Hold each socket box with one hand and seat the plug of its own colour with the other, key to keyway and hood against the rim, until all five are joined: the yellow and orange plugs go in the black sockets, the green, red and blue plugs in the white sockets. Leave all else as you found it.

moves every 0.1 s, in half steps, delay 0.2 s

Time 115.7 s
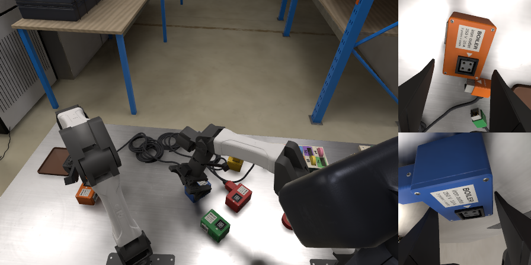C543 R498697384456586473554501416075 L410689388501600498400501507075

L498548491496500501500
L498550491
L498548493
L497540495
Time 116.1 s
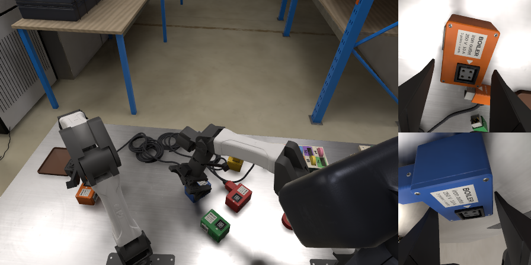C543 R498697384456586473554501416075 L410696388500600498400501507075

L499530498496500501500
L497524495
L498520493
hold
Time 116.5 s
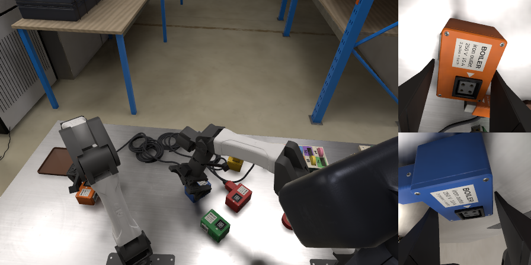C543 R498697384456586473554501416075 L410700388500600498400500507075

L501512498
L499512498496500499460
L497510497498498499460
L498508499498500501460
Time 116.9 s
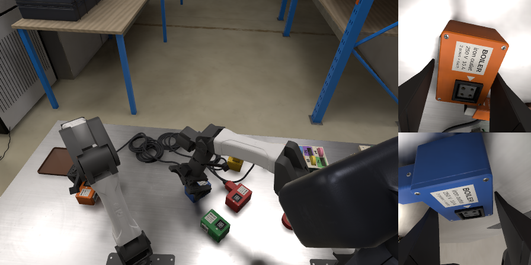C543 R498697384456586473554501416075 L410701387501600497400501507075

L498508499498500501460
L497508497498500501490
L499508498498500501490
L497508497498498501490
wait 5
L502480501499498502500
L508454502501494502500
L518434501503484505500
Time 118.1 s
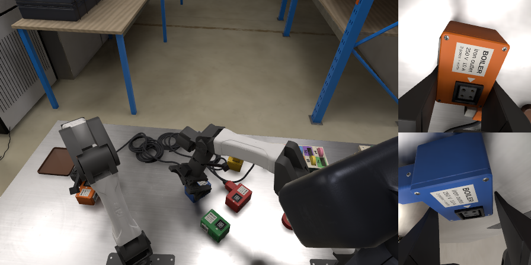C543 R498697384456586473554501416075 L411701387501600497400501507055

L533424502507478506500
L547430495505470504500
L558442488503466503500
L563456485502462501500
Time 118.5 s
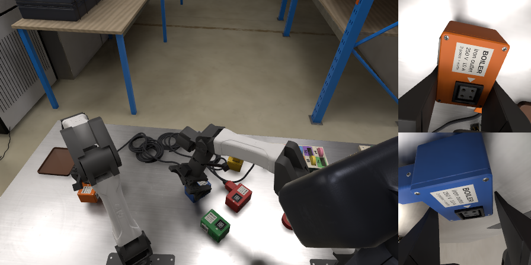C543 R498697384456586473554501416075 L416693386501600497400501496055

L568464483500462500500
L568472481499462498500
L570476483499462498500
L566484488501462498500
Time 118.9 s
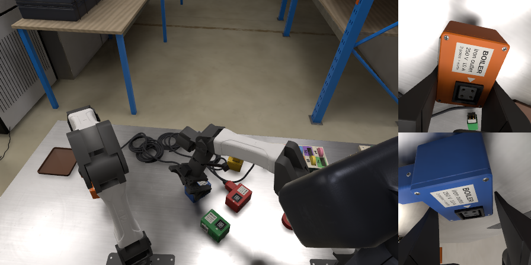C543 R498697384456586473554501416075 L427686385501600498405501470055

L565490492502460501500
L565496492502460499500
L566502495502462499500
L564510496502462499500
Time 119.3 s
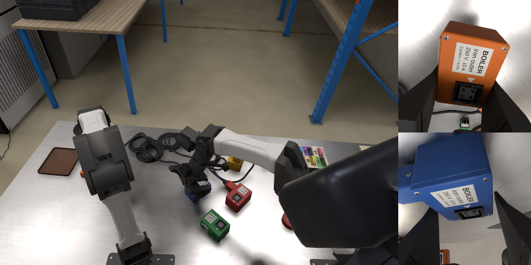C543 R498697384456586473554501416075 L439685383502600499416501445055

L564516496502462499500
L562522496502460499500
L561524497502462499500
L557530496502464499500
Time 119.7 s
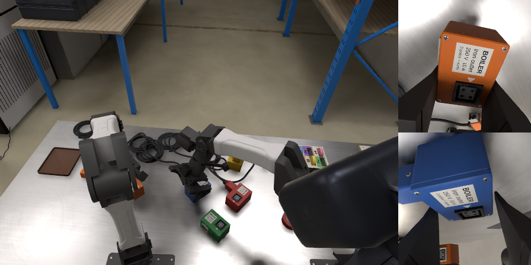C543 R498697384456586473554501416075 L451688382502600499433500425055

L552534495502468499500
L542540494501474496500
L530540497499482496500
L519534499
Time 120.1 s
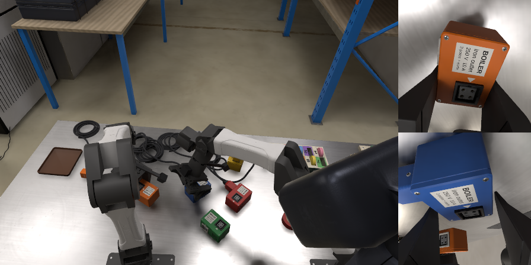C543 R498697384456586473554501416075 L461695381503600498453500412055

L513528500501496498520
L511518497
L509510497
hold
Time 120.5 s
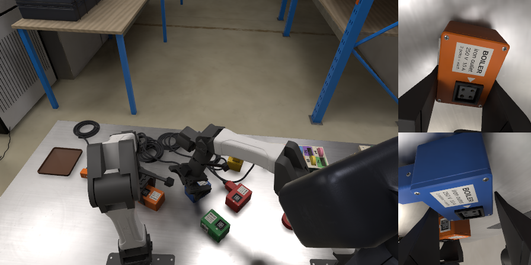C543 R498697384456586473554501416075 L463701380503600499458500409074

hold
hold
R504482507502500501500 L505482504501500498500
R511470512501502498500 L503456505502502499500
R511448512502504499500 L497434510505504497500
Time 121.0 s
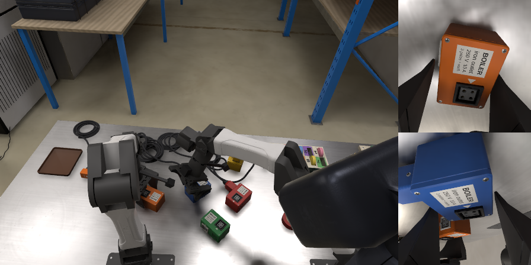C543 R498696384457586473554501416075 L463701380503600498458500409075

R509440513502508499500 L487426515507510498500
R505446506504516495500 L473442521505520497500
R493454496504522495500 L457464527502528499500
R479466494506530495500 L443486531499536498500
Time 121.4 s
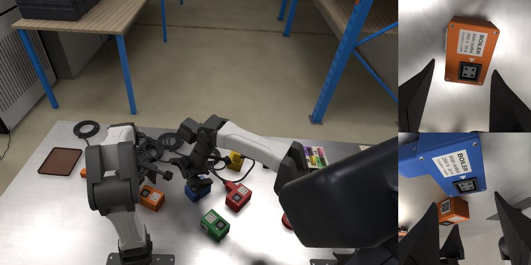C543 R499684385455586476550502414075 L460690382503600500452501412075

R467476486507536498500 L432496532499540498500
R460484480504540499500 L423502535501544496500
R459488477504540501500 L418506536501546496500
R456482480505540506500 L416508535501546498500
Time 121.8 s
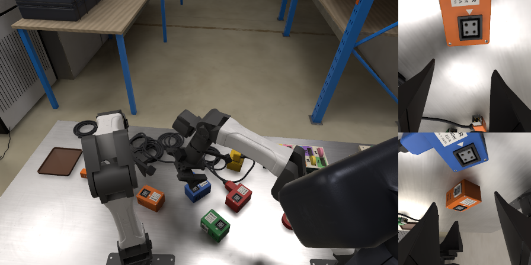C543 R493678383452587490529505404075 L448688389503600500430502429075

R453484484503542509500 L416506535502544499460
R452492488502542513500 L414504535503544497460
R449506489500540513500 L414506537502544499467
R452514488498540512500 L414506537501546498500
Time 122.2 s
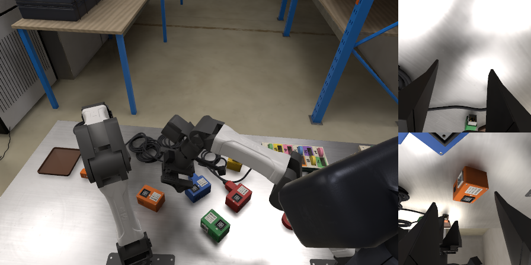C543 R485675379447585505501507400075 L431689396503600501411504454044

R450514487500540515500 L418506536501546498500
R450526487497540516500 L419508534502546499500
R455532484495538515500 L423510533502544499500
R460526486497534518500 L430512531501540498500
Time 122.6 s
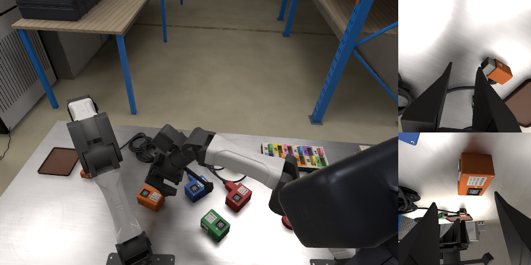C543 R476680377444581518474504404075 L414689404503600503401503484033

R464518489497530518500 L442512526501534498500
R473508492498524514500 L456512520501528498500
R477496493500518513500 L469510514501520498500
R487496496 L482510505
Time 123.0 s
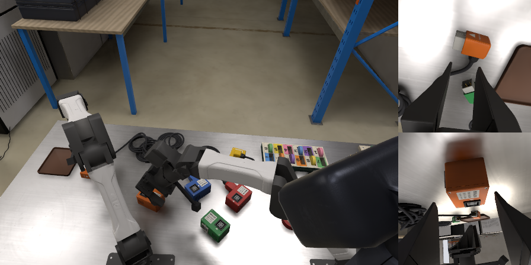C543 R470687375442577527455497411075 L402690410502600504400502509033

R495498496501504504500
L498508499
hold
hold
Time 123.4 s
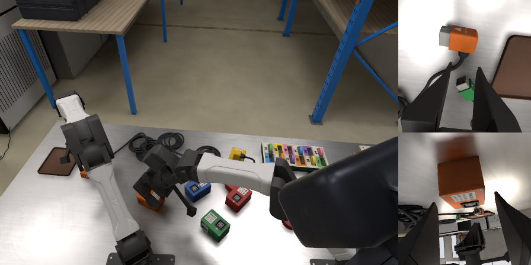C543 R469689375442576529452496413075 L400691411502600504401501513033

R489502501501500502500 L502524499496500499500
R484522504 L504540499494500500500
R478532504 L503554497492500500500
R475538505501498504500 L507558498490500499500
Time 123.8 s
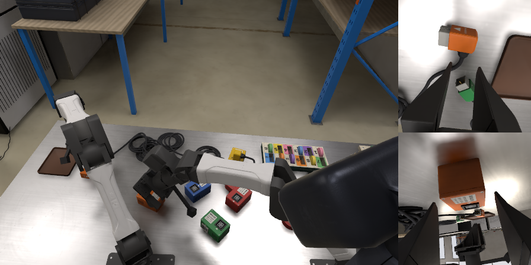C543 R468690375441576529452496413075 L400693412501600504401501513033

R481542507 L508554500
R485538502 L508546502
R489530501 L506548495492500498500
R487520500 L504542493
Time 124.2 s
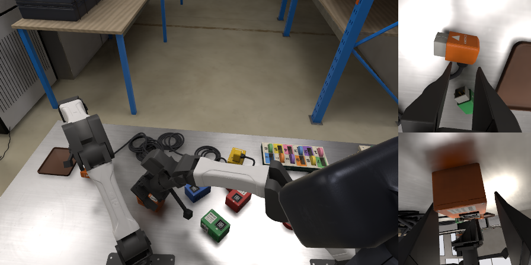C543 R465695377440575529452495413075 L400699412500600502401500513033

R489512503
R490506505 L501518498
hold
hold
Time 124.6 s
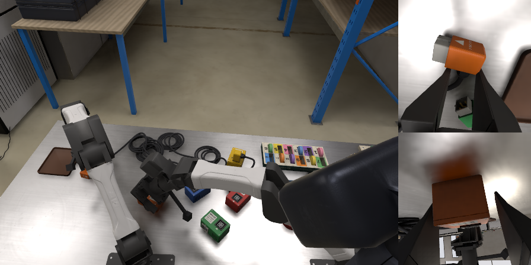C543 R465697377441575529452496413075 L401702412502600500401502513033

R492508500499498502460 L502514499496500501467
R493508502499498502460
R494508500499498502460
R492508500499498502490
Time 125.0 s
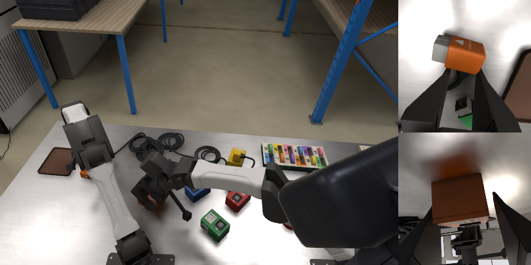C543 R465697377440575529452495413058 L401702412501600499401502513033

R493510502500498500490
R492508500499498502490
R495508503499498502500
hold
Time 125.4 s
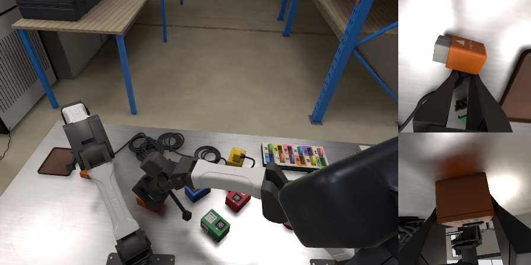C543 R465697377440575529452495413058 L401702412501600499401502513018

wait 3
R494470507505498506500 L508482500498496499500
R494434513512498508500 L519452499500492500500
R498418520521494506500 L541438489496484499500
R505404533532490505500 L565432478493476496500
R506394537542486506500 L582426470491466495500
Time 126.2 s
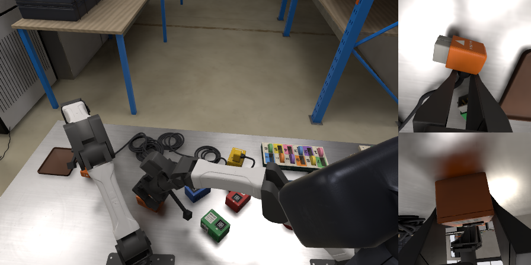C543 R466696378442575531453501412058 L405698410504600496400504508018

R513390548548486506500 L591428460491456495500
R518400551551486505500 L595436453489450495500
R522414546552486499500 L592446450490448493500
R530428547552488495500 L585452452490446491500
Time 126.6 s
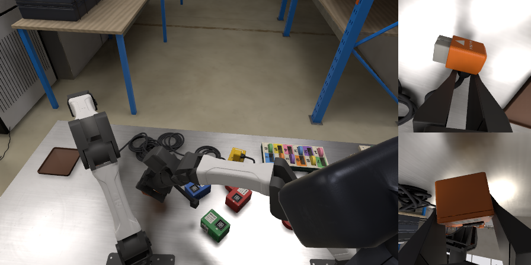C543 R471685386441568544463526411058 L420687403509599491402507479018

R536436555553490491500 L578458456493442489500
R535436550551490490500 L573464472498442491500
R536430555551492490500 L574470484500442492500
R537426557552494488500 L578476496501442490500
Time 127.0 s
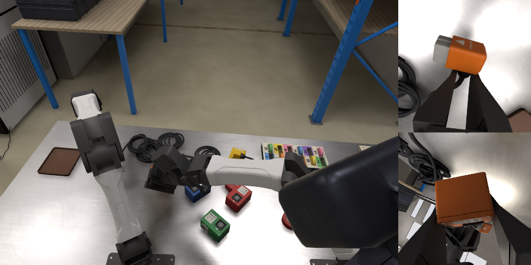C543 R479680394445559559479559422058 L436680396518598492421510439018

R537424557553496489500 L589480502499444489500
R538428555552498486500 L603484506495448490500
R540432556551500484500 L611486506490452491500
R538436555549502481500 L616488503486456492500
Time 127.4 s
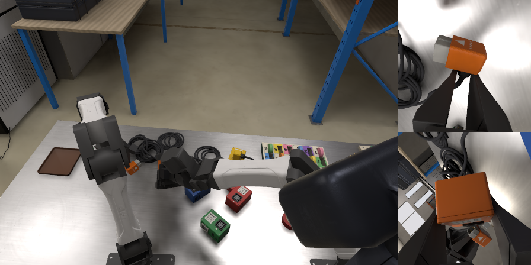C543 R485676402449549571493580440058 L451679397525597497446512417018

R540440554547502481500 L616490497483458493500
R539448551546504478500 L610492495481462494500
R539456549543506475500 L599492498483468495500
R534456546540508477500 L577494508487478496500
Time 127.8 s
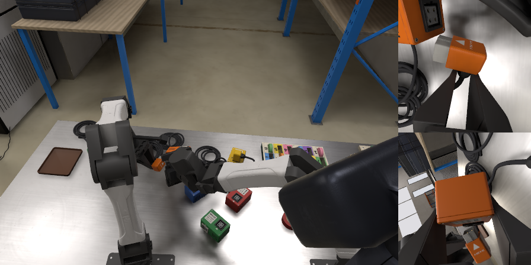C543 R493673411457538582513592464058 L472678397529595494473502404018

R532464539535508479500 L555494519490488497500
R527478529526508483500 L534494525495494496500
R523492521519508487500 L524496526
R514498515 L515498513497498497500
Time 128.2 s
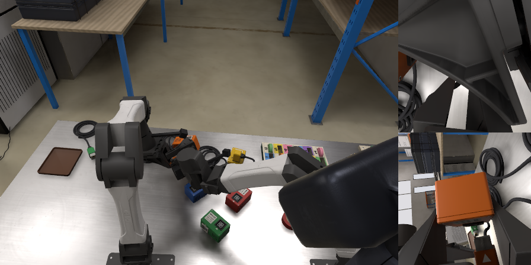C543 R498667417464526590528595483058 L482678400530595490483495402018

R509500511507504498500 L513498506
R506496508
hold
L508496502
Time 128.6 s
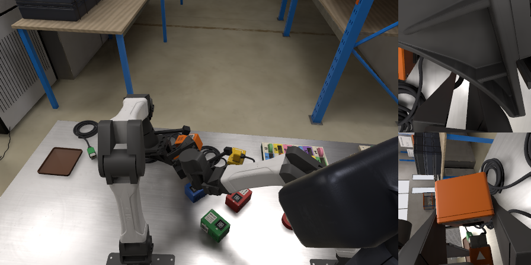C543 R499668418466525591532594486058 L483678402530595489484494401018

L507496506500500500500
L505496510499500502500
L505496512
L505496512
L506496508499500502500
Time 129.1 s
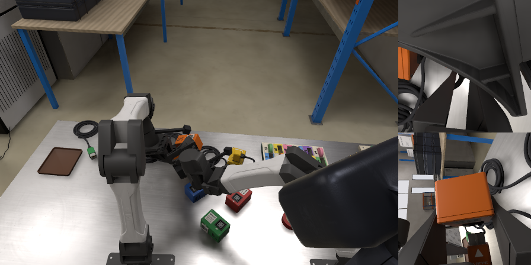C543 R499668418466525591532594486058 L484677403529595490484495401018

hold
L504498501
hold
hold
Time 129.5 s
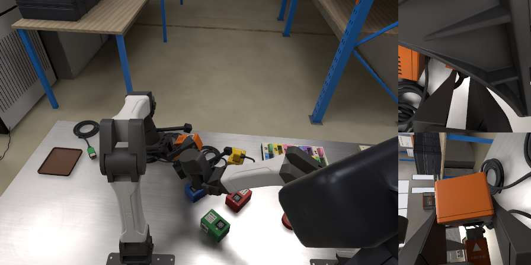C543 R499668418466525591532594486058 L484677404529595491484495401018

hold
L502500507499500502500
L503500509501500502500
L505500510
R503492505 L505500512
R494488498505500506500 L499504525506498502500
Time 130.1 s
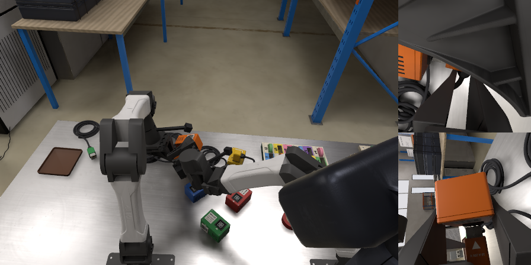C543 R499668418466525591532594486058 L484677405528596491484496401018

R486488492505496506500 L495504538512494502500
R480500490501492502500 L510492536515496498500
R475508484499488502500 L525482535517500493500
R474494484502488507500 L518490530511500491500
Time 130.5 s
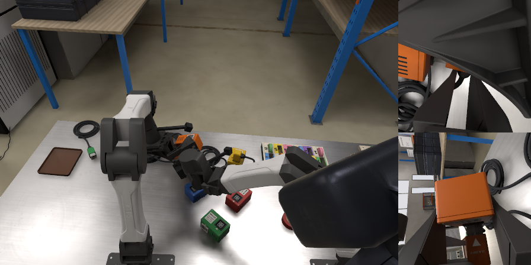C543 R499668417465525590532594486058 L485677406528596492485496401018

R473482486503490509500 L512498531509500490500
R479500485501492502500 L507490540516496496500
R481518480497490495500 L504482556526492504500
R457514462496480499500 L508478578534490498500
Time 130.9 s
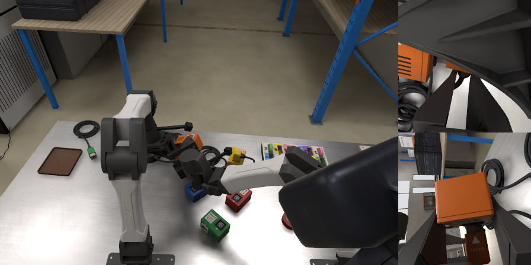C543 R499668417465525590532594486058 L485677407528596492484496401018

R436506443497472503500 L514474598543488490500
R432504442497470503500 L516474601543490488500
R432506442 L516474599
hold
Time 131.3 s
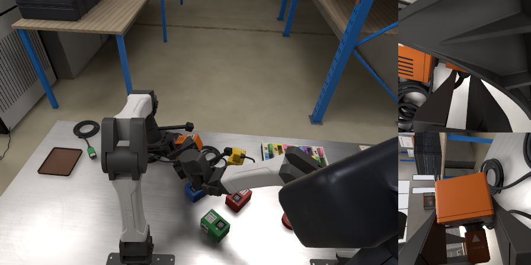C543 R498668417464525590531594486058 L485678408528596494485498401018

hold
R436496443498472506500 L513478589538490491500
R442486449500474508500 L512482579534490491500
R458482465502482509500 L509486555523492494500
R476478482502492507500 L508492528512496495511
R488478492504496507500 L504494514507498498500
R492474498506498508500 L505494506502500499500
R496472501505500510500 L503494505
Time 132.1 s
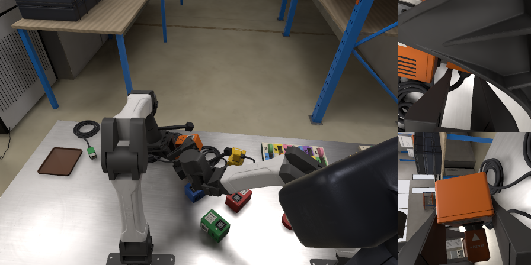C543 R499669417465525590532594486058 L485678407527596493485497401029

L503492505
L496486507502500499500
L494476507
L489466507501500498500
L485464508
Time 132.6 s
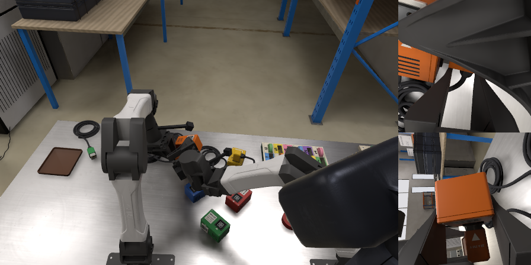C543 R499669417465525590532594486058 L484676407527596493484497401029

L488468507
L491476503498500499500
L493488502
L496496501
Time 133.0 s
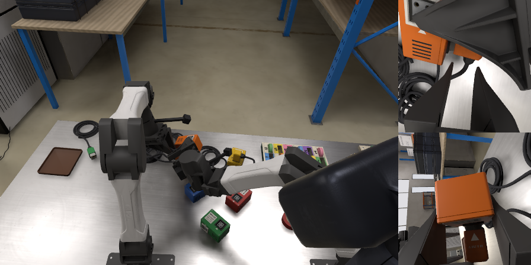C543 R499669417465525590532594486058 L482669408527596494485498401029

hold
hold
R491474495495502517500 L486500498501498496500
R486478492484504525500 L475498494505496491500
R479484487474508532500 L462498489506492487500
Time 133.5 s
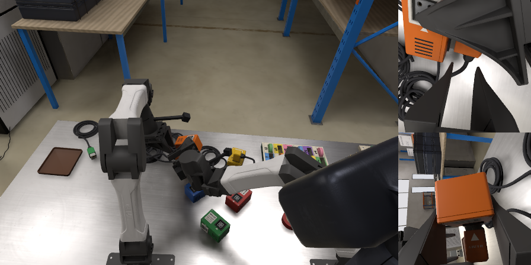C543 R499669417465525590531594486058 L481669408527596494485498401029

R471486485465512540500 L457492485509490484500
R463486485462512543500 L452486488511488484500
R461492484462512543500 L448482491515486486500
R461502482461514540500 L449478497514482489500
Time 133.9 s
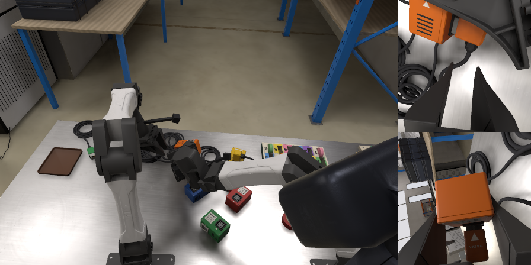C543 R497673414466540585515592462058 L474669407535594498491501400029

R465510479459516540500 L451474504512478493500
R465512477457516539500 L457468512509474497500
R465510477459516538500 L465464519506472502500
R461508476459516540500 L482470520499474504500
